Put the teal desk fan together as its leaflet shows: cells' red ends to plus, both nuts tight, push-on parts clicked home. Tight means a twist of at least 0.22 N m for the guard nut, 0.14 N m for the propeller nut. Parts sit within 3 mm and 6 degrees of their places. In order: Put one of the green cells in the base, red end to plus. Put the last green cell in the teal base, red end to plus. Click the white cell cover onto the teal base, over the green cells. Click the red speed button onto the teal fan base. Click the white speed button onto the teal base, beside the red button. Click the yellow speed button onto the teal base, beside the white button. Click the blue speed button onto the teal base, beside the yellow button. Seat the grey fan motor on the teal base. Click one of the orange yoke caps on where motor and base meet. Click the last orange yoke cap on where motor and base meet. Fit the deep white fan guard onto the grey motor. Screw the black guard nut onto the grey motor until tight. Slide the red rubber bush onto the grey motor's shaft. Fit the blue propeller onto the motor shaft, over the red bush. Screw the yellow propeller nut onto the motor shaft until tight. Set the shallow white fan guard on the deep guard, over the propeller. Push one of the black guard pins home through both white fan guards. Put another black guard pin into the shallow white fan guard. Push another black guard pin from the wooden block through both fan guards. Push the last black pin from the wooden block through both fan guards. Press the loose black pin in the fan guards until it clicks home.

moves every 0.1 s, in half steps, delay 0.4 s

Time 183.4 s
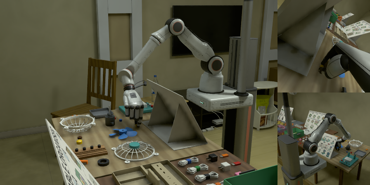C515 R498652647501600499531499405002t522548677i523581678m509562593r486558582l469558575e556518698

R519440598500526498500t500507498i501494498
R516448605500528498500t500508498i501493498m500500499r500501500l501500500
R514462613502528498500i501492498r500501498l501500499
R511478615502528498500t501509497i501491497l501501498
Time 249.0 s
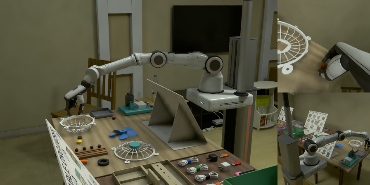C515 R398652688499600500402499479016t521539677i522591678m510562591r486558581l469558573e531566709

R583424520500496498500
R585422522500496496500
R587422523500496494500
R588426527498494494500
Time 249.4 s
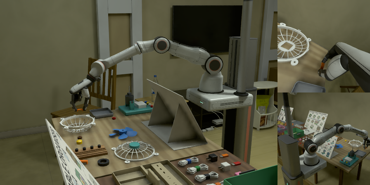C515 R408641691498600500403498478017t521539677i522591678m510564589r486560580l469559573e538541711

R592430529498494494500
R596444535500492494500
R599458541500492494500
R603476548498490494500
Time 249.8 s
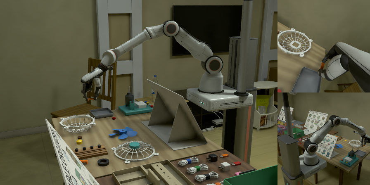C515 R426625696497600500403497476017t521539677i522591678m510564589r485561580l469559572e553518713

R604488554498490496500
R602498556498488496500
R600502556498488494500
R592514553498488494500
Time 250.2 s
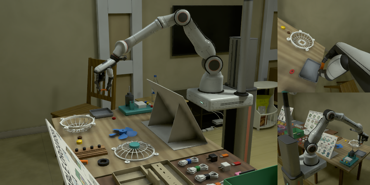C515 R446613704498600500404498471017t521539677i522591678m510564589r485561580l469559572e571503717

R577530544498490494500
R554552532
R531570518500496496500
R513568509
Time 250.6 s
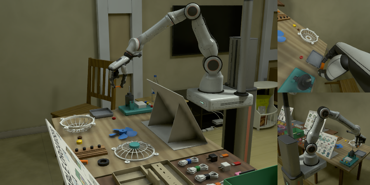C515 R468612716498600499407498464017t521539677i522591678m510564589r485561580l469559572e587495721

R504546502
R502522500
R502506500
R502500500
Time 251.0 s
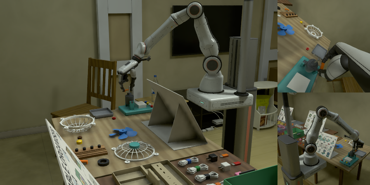C515 R481622723500600498409499459017t521539677i522591678m510564589r485561580l469559572e589494723

hold
hold
hold
hold
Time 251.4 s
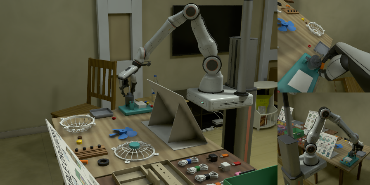C515 R481628723501600498409500459017t521539677i522591678m510564589r485561580l469559572e585496724

R502500500502502502500
R502502500
R500502498504502504500
R500502498504502504500
hold
R502498500
hold
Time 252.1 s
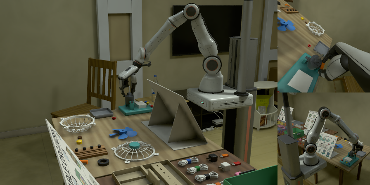C515 R481629723500600499408500460017t521539677i522591678m510564589r485561580l469559572e585496724

hold
hold
R502500500502500500500
R502504500504500500500
R502506500
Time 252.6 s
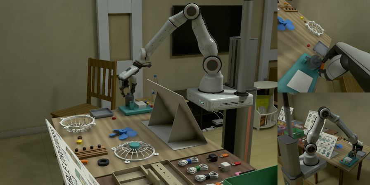C515 R481629723498600501408499461017t521539677i522591678m510564589r485561580l469559572e585496724

R502506500
R502504500
R502504500
hold
hold
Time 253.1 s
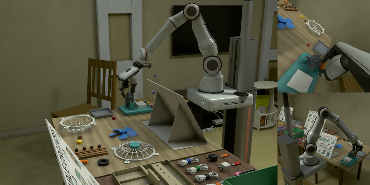C515 R481630723498600503408500461017t521539677i522591678m510564589r485561580l469559572e585496723

hold
R500504500
R500506500
R502508498
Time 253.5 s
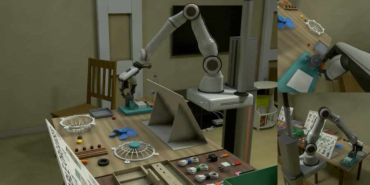C515 R481631723498600502408499461017t521539677i522591678m510564589r485561580l469559572e585496723

R504510498
hold
hold
R502498500
hold
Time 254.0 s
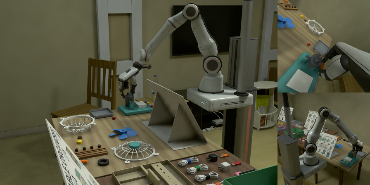C515 R481632723498600502408499461017t521540677i522592678m510564589r485561580l469559572e584496724

hold
R502502500t502518495i503481494
R502504500t502521494i503478493
R502506500t503522494i504477493
R502510500
R502512500i503478493
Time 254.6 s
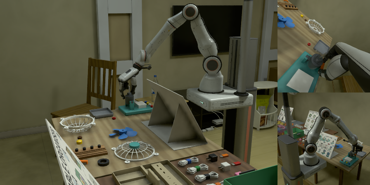C515 R481632723498600502408499461017t521540677i522592678m510564589r485561580l469559572e584496724

R502514500
hold
hold
hold
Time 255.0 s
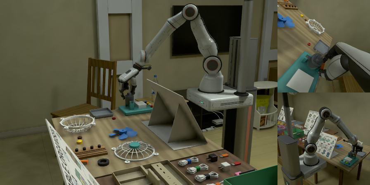C515 R480633723498600502408499461016t521540677i522591678m510564589r485561580l469559572e583497724

R504504500
R504500500
R504496500
R504492500
hold
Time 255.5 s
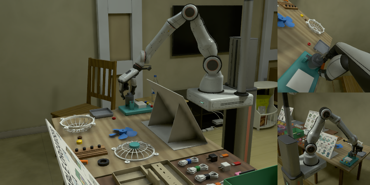C515 R480633723498600502408499461016t521540677i521591678m510564589r485561580l469559572e583497724

hold
hold
R502496500
R502498500
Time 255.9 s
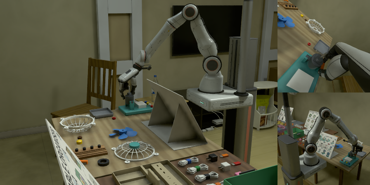C515 R480633723498600502408499461016t521540677i521591678m510564589r485561580l469559572e583497724

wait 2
Rt502511497i502489497
Rt500501500i500499500
Rt500499500i500501500
Rt500499500i500501500
Rt500498500i500502500
Rt500498500i500502500
Rt501494500i500507500m500498506r500497504l501498504
Rt501495500i500506500m499499508r501496505l500498504
Ri500504500m499499508r500498508l501497508
Rm499500509r500499505
Rm500500503l501500504
